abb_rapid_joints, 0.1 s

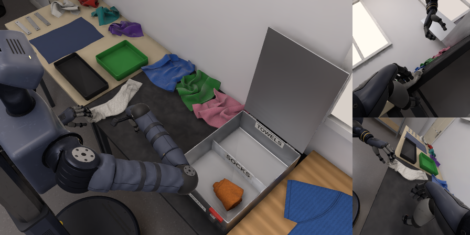R joints 57 33 -82 115 54 -56 11, 404 19 914, 0 0 -100, 33 94 0, 50, tips 15 14 124, 21 80 125, 4 79 125, -13 80 121, -28 82 109. L joints -19 60 -59 97 -114 -66 153, 303 279 793, 76 -24 -60, -57 19 -80, 49, tips 15 -15 125, 21 -78 126, 4 -78 125, -13 -80 122, -27 -81 109. Torso joints 762. Base. Camera -26 -738 2062, 41 46 -79, 73 -68 -1
T_ROB_R: MoveAbsJ [56.8,32.7,-82.0,115.3,53.7,-55.8,11.1], vmax, fine, tool0;
T_ROB_R: g_MoveTo 50.2;
T_ROB_R: Set_thumb [14.8,14.2,124.3];
T_ROB_R: Set_index [21.3,79.5,125.1];
T_ROB_R: Set_middle [3.8,79.4,125.4];
T_ROB_R: Set_ring [-12.6,80.0,121.3];
T_ROB_R: Set_little [-27.9,81.6,109.1];
T_ROB_L: MoveAbsJ [-18.9,60.5,-59.2,96.6,-113.8,-66.1,152.5], vmax, fine, tool0;
T_ROB_L: g_MoveTo 48.6;
T_ROB_L: Set_thumb [14.9,-14.8,124.8];
T_ROB_L: Set_index [21.0,-78.4,125.6];
T_ROB_L: Set_middle [4.1,-78.4,125.2];
T_ROB_L: Set_ring [-12.5,-79.6,121.8];
T_ROB_L: Set_little [-27.4,-81.4,109.4];
Set_torso [762.4];
Set_base [0.0,0.0,0.0];

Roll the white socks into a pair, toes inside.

T_ROB_R: MoveAbsJ [56.8,32.7,-82.0,115.2,53.8,-55.8,11.0], vmax, fine, tool0;
T_ROB_R: g_MoveTo 50.4;
T_ROB_R: Set_thumb [14.9,13.5,123.9];
T_ROB_R: Set_middle [3.8,79.6,125.4];
T_ROB_R: Set_ring [-12.6,80.2,121.2];
T_ROB_R: Set_little [-27.9,80.9,109.4];
T_ROB_L: MoveAbsJ [-18.8,60.6,-59.4,96.5,-114.3,-66.0,152.9], vmax, fine, tool0;
T_ROB_L: g_MoveTo 26.9;
T_ROB_L: Set_thumb [14.9,-26.8,124.8];
T_ROB_L: Set_index [21.0,-65.4,125.7];
T_ROB_L: Set_middle [4.1,-72.4,126.2];
T_ROB_L: Set_ring [-12.5,-68.4,121.5];
T_ROB_L: Set_little [-27.4,-71.1,109.4];
Set_base [0.0,0.1,0.0];
